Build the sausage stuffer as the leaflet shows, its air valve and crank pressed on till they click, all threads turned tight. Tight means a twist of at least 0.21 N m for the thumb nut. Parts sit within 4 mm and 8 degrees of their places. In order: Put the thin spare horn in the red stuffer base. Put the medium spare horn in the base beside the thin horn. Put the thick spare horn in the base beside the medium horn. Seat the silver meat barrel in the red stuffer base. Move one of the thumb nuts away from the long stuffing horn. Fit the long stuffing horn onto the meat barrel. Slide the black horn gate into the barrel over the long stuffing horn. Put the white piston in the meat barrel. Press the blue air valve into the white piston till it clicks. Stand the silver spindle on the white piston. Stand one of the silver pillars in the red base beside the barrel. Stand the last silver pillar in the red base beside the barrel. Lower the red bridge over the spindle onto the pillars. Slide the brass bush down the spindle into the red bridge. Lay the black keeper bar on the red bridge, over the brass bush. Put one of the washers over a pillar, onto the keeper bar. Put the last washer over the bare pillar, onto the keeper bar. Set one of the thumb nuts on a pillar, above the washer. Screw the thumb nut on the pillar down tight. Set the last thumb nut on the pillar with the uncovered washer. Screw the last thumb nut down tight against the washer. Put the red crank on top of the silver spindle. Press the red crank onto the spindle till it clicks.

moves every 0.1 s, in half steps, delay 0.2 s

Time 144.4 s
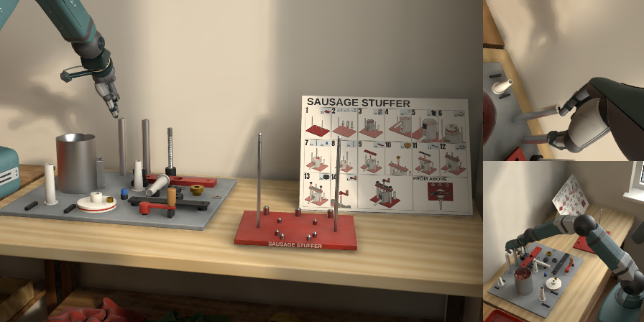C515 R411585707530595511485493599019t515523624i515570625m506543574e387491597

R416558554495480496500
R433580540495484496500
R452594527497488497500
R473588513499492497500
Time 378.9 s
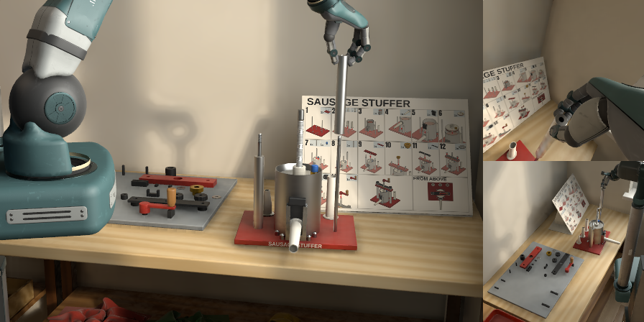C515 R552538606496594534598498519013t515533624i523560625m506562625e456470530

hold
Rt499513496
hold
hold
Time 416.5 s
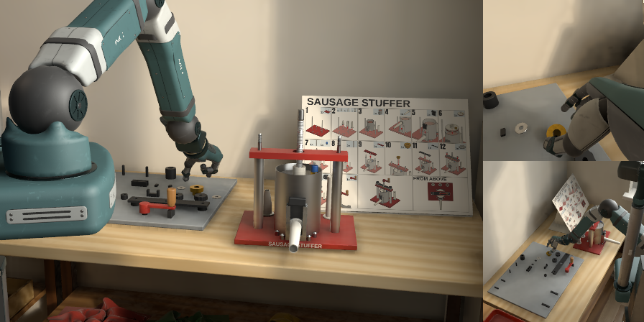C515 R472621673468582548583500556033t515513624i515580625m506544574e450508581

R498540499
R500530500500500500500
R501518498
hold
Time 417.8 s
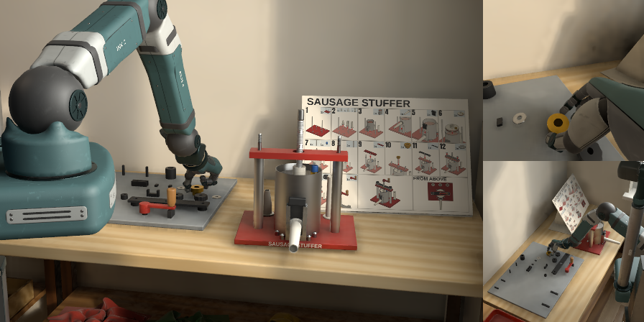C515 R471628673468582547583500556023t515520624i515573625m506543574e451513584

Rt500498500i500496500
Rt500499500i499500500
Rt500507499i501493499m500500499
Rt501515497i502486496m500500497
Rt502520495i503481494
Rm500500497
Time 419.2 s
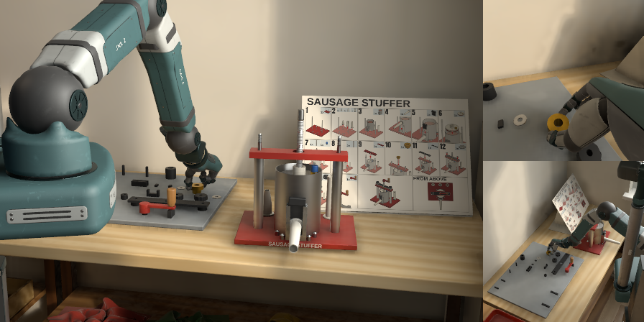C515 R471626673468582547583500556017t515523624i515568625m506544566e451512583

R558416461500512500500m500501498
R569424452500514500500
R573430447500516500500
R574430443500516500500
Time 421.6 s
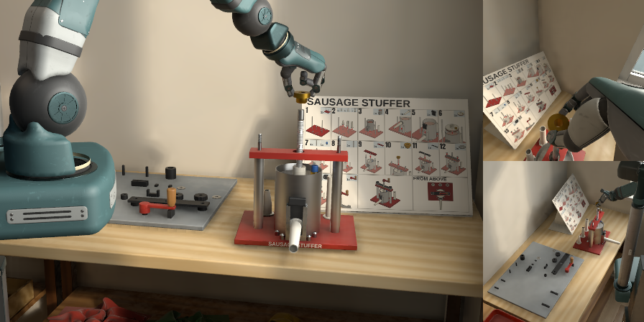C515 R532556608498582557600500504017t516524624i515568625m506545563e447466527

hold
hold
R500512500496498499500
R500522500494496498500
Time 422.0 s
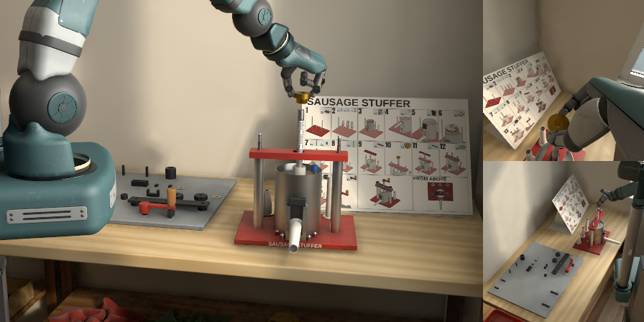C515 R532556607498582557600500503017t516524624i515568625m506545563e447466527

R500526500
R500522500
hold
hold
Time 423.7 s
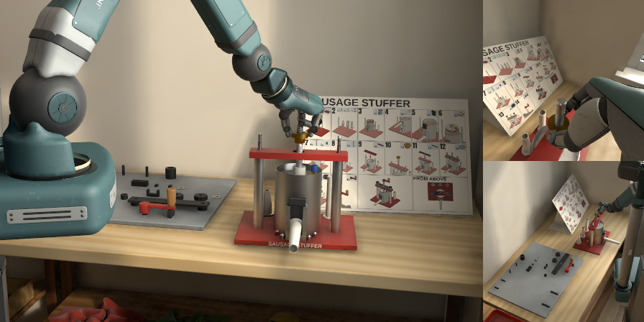C515 R531579608497583555600499506017t516524624i515568625m506545563e457472535

hold
hold
hold
R500510500
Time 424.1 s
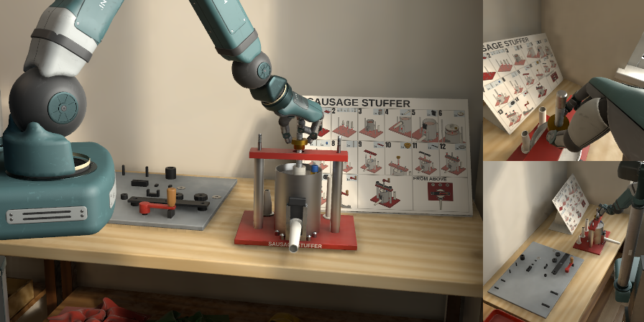C515 R531581608497583555600499506017t516524624i515568625m506545563e459473537

R498518499
R500524500
R500522500
R501514498
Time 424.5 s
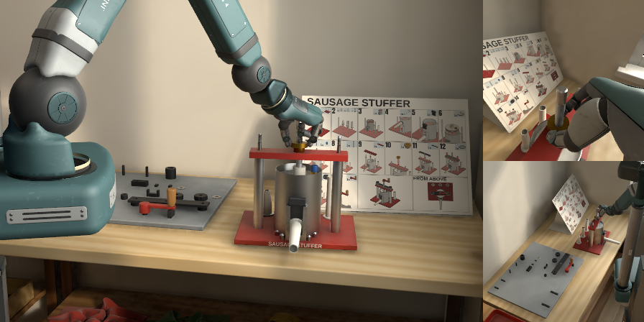C515 R531584608497583555600499506017t516524624i515568625m506545563e460474538

hold
hold
R500496500t499519495
R500486500
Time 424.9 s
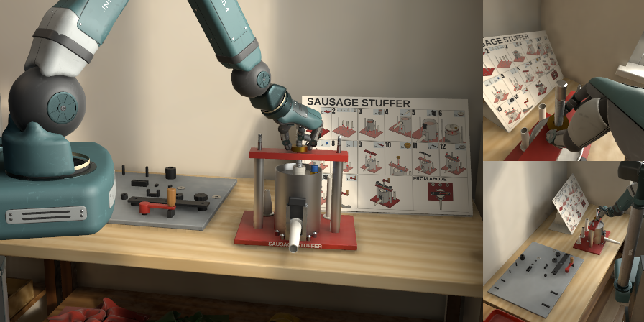C515 R531585608498583556600499506017t517524624i515567625m506545563e462475539

R500478500
R501474498
R501482498
hold
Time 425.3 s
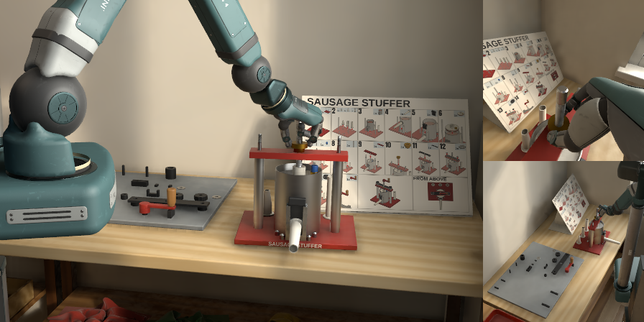C515 R531582608497583555600500506017t514524624i515568625m506545563e460474538

hold
R497506501
R497514501500498500500
R499518502
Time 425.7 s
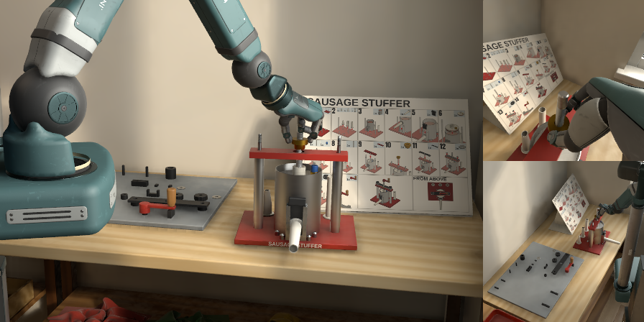C515 R531581608497583555600499506017t514524624i515568625m506545563e459473537

R499516502
R500514500t503519495
R500514500500500500500
hold
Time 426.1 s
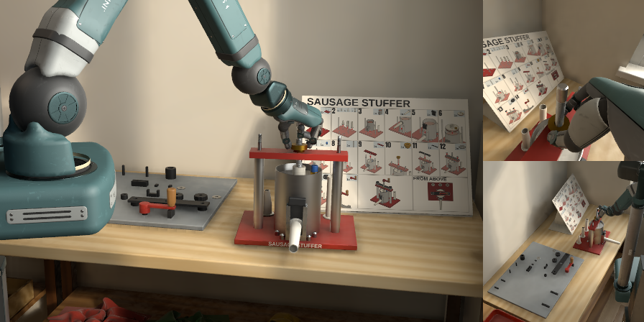C515 R531584608497583555600499506017t514524624i515568625m506545563e461474538

R500508500
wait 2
Rt500509498i501491498
Rt499500500i500499500
Rt500498500i500502500
Rt500496500i500504500
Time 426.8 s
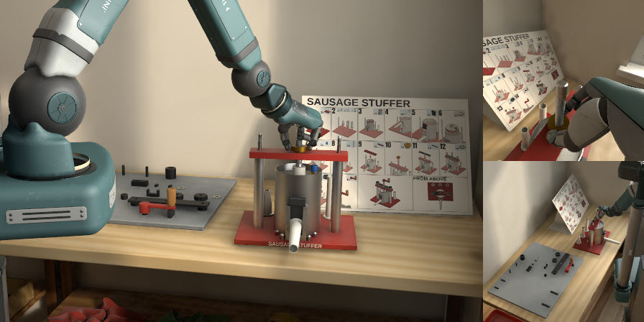C515 R531585608497583555600499506017t516524624i515568625m506545563e461475539

Rt500490500i500510500m500499503
Rt499489500i500512500m500500506
Rt498489500i500512500m500500506
Rt498492500i500509500m500500506
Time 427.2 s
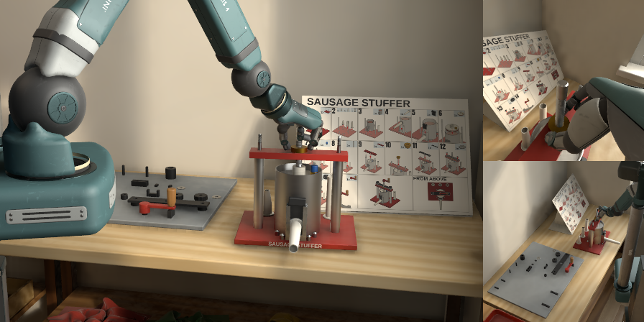C515 R531585608497583555600499506024t517519624i515573625m506544564e462475539

Rt497494500m500500505
Ri499503500m500499504
Rt498504500i500498500m500500503
Rt499514499i501488499m500500499
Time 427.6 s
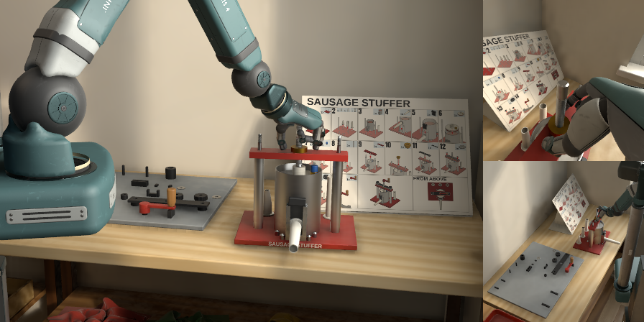C515 R531585608497583555600499506036t517512624i516583625m506544572e462475539

Rt500524497i502478497m500500497
Rt500528494i502474495
Rt499514497i501486497m500500497
Rt498511498i500491499m500500497
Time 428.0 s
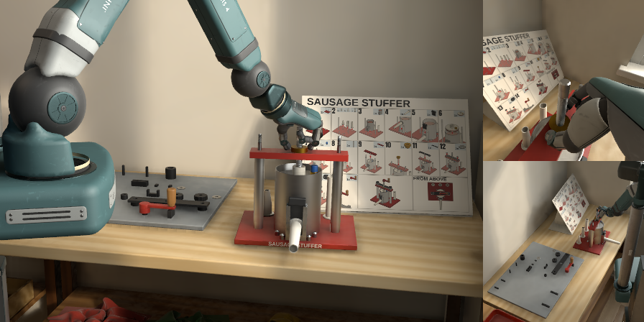C515 R531585608497583555600499506017t518525623i517570624m506544571e462475539

R501490498t498505500i500496500m500500497
R501464498t498503500i500499500m500500497
R503430503499498497500t500502500m500500499
R503400509495494494500t502501499i500499499m500500502
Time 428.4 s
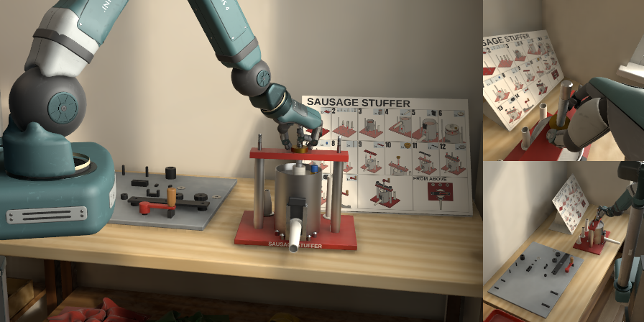C515 R531584608497583555600500506017t516525624i516571625m506544568e461475539

R504394520492486491500t501492500i500506500m500500504
R506406533485478487500t499490501i499507501m500500505
R510432543483474482500i499507501m500500504
R511460547481470480500m500500503
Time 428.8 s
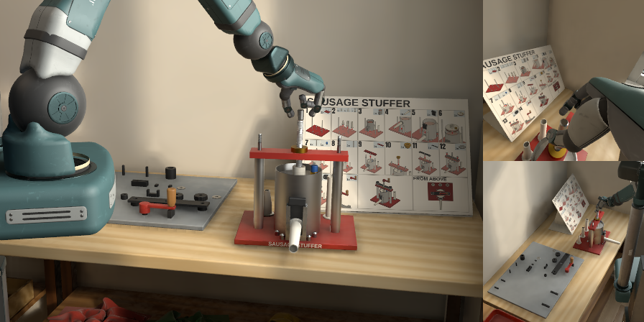C515 R532565610498586552599495513020t517523623i516572624m506544570e453469532

R509482547481470480500t499498500m500500502
R508494549481470480500
R508496549483472480500
R506500548483472480500
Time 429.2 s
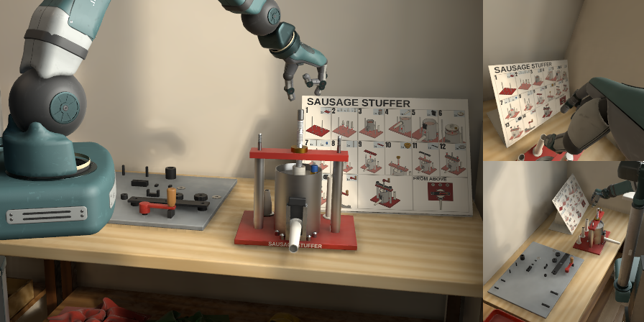C515 R534558619500592539593485534028t516517624i515577625m506543573e453469534

R504500547484472478500t500499500
R504498547484470478500
R504498547484470478500i500501500
R504500549484470478500
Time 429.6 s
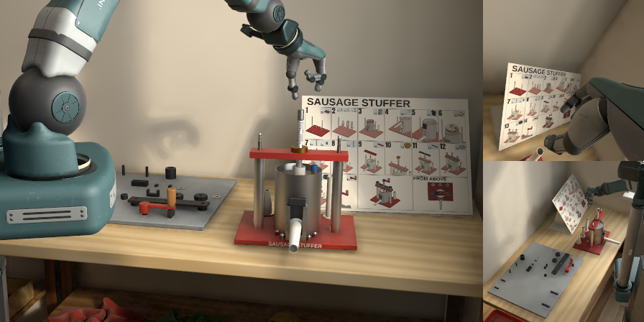C515 R536558628507596528581478554029t515516624i515577625m506543574e456472539

R502500549484472478500
R502500549484472476500
R500500548484472476500
R500500548484472476500
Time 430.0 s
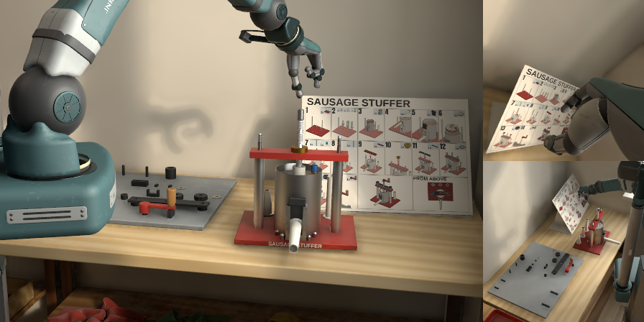C515 R537558638517597518564475572030t515516624i515578625m506543574e458476545

R500502548484472476500
R500506548484472476500
R498520547484472476500
R498540547484472476500
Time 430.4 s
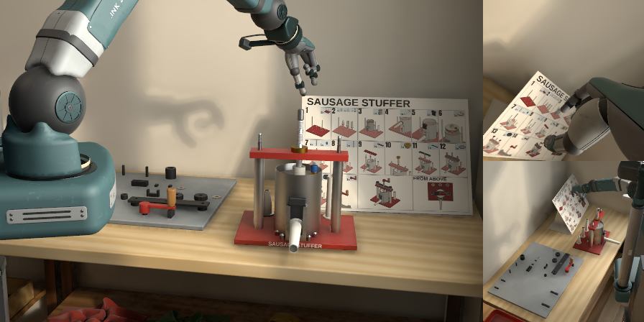C515 R538558647531595512544475586030t515516624i515578625m506543574e460480551

R497566543486476477500
R498592535491480482500
R497598522495488488500
R496584511497494495500
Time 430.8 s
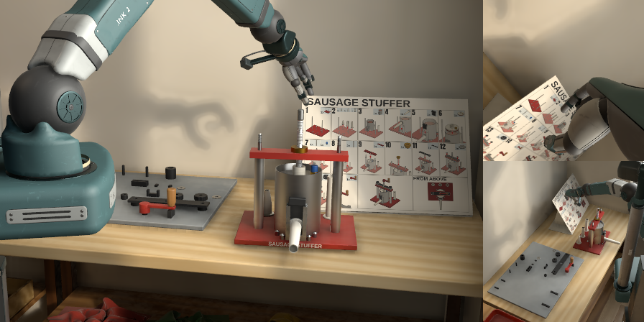C515 R539568656543590508523480595030t515516624i515578625m506543574e463487558

R497554503
R498524499
hold
hold
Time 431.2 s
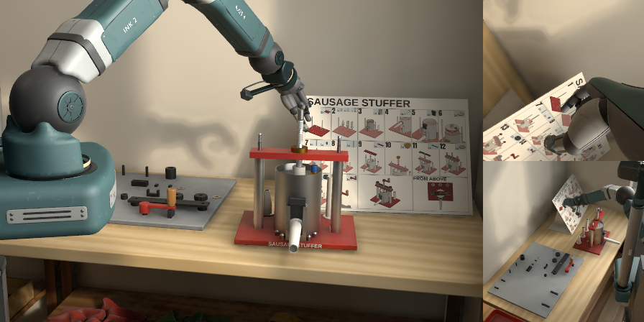C515 R538583658546588508519481596030t515516624i515578625m506543574e467495564

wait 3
R500500500 B495500500
B486500498
B475500497
B465500495
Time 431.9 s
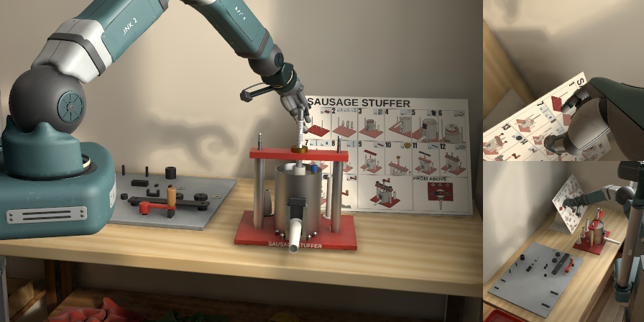C515 R538583658546588508519481596030t515516624i515578625m506543574e466495564

B456500494
B448500492
B440501491
B435501490
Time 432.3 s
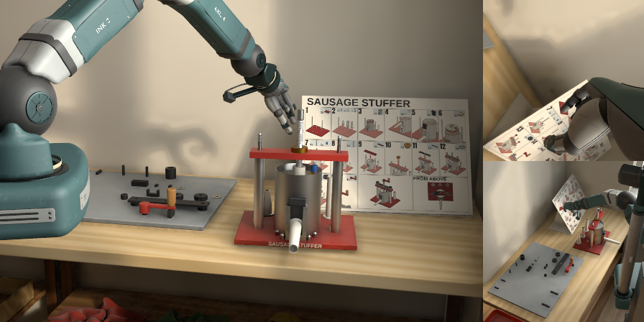C515 R527583654546588508520481596030t515516624i515578625m506543574e454495561

B430501491
B428501491
B427501490
B428501490
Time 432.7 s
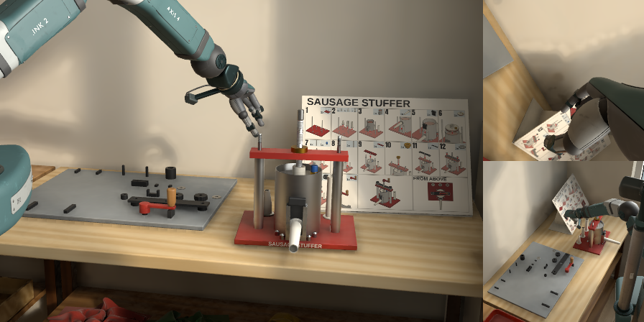C515 R505583646546588507523481596030t515516624i515578625m506543574e430495555

B429500491
B433500491
B439500491
B446500491
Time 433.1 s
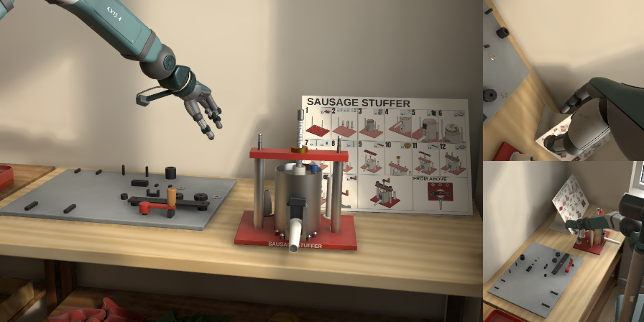C515 R480583638547588505525481595030t515516624i515578625m506543574e403495548

B453500493
B462500494
B472500495
B483500497
